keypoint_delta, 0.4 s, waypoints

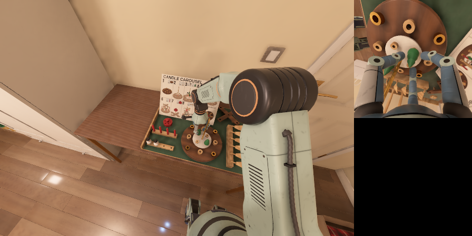R 138 638 381, 10 98 -15, 49 8 87, 40, tips 0 -28 147, 24 14 147, -24 14 147. Base. Camera 743, 0 81 59, 100 0 0

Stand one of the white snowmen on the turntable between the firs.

R459463496480495488495503488t500499500i501501500m499501500 B500500500
